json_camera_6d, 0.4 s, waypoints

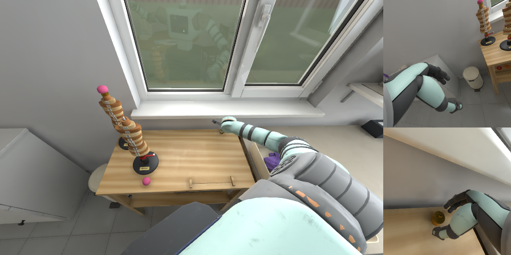R 212 18 866, -21 53 82, 65 -55 52, 46, tips 12 10 104, 18 69 105, 3 69 105. L -537 309 72, 14 57 81, 54 64 -55, 51, tips 12 -7 104, 18 -71 105, 3 -71 105. Base. Head -33 45. Camera 683, 3 -67 -74
{"right": {"position": [0.212, 0.018, 0.866], "rotation": [-0.728, -0.646, 0.229, 0.652, -0.550, 0.522], "gripper": 0.046, "thumb": [0.012, 0.010, 0.104], "index": [0.018, 0.069, 0.105], "middle": [0.003, 0.069, 0.105]}, "left": {"position": [-0.537, 0.309, 0.072], "rotation": [0.828, -0.515, 0.221, 0.542, 0.637, -0.548], "gripper": 0.051, "thumb": [0.012, -0.007, 0.104], "index": [0.018, -0.071, 0.105], "middle": [0.003, -0.071, 0.105]}, "base": [0.000, 0.000, 0.000], "head": [-0.568, 0.790]}

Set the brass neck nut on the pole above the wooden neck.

{"right": {"position": [0.211, 0.021, 0.872], "rotation": [-0.729, -0.646, 0.229, 0.652, -0.550, 0.522], "gripper": 0.044, "thumb": [0.012, 0.012, 0.104], "index": [0.018, 0.067, 0.105], "middle": [0.003, 0.067, 0.105]}, "left": {"position": [-0.536, 0.309, 0.072], "rotation": [0.828, -0.516, 0.221, 0.542, 0.637, -0.548], "gripper": 0.051, "thumb": [0.012, -0.007, 0.104], "index": [0.018, -0.071, 0.105], "middle": [0.003, -0.072, 0.105]}, "base": [0.000, 0.000, 0.000], "head": [-0.568, 0.790]}
